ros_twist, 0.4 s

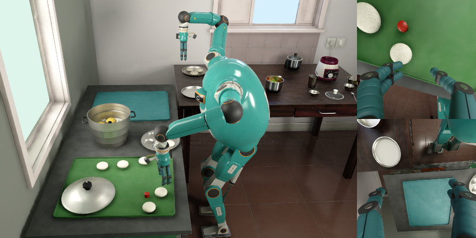R 245 -365 331, 0 0 -100, 0 100 0, 126, tips 0 -75 146, 12 74 147, -12 74 147. L 375 526 64, -1 0 -100, 30 -95 0, 56, tips 0 37 145, 12 -36 146, -12 -36 146. Base. Camera 369 1680 1046, -4 -86 -51, -100 4 2

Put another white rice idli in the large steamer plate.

right_twist: {linear: {x: 0.000, y: 0.000, z: 0.000}, angular: {x: 0.00, y: 0.00, z: 0.00}}
right_gripper: {position: 0.126}
right_thumb: {thumb_x: 0.000, thumb_y: 0.000, thumb_z: 0.000}
right_index: {index_x: 0.000, index_y: 0.000, index_z: 0.000}
right_middle: {middle_x: 0.000, middle_y: 0.000, middle_z: 0.000}
left_twist: {linear: {x: 0.008, y: 0.079, z: -0.026}, angular: {x: -0.02, y: 0.00, z: 0.07}}
left_gripper: {position: 0.057}
left_thumb: {thumb_x: 0.000, thumb_y: 0.000, thumb_z: 0.000}
left_index: {index_x: 0.000, index_y: 0.000, index_z: 0.000}
left_middle: {middle_x: 0.000, middle_y: 0.000, middle_z: 0.000}
cmd_vel: {linear: {x: 0.000, y: 0.000}, angular: {z: 0.000}}
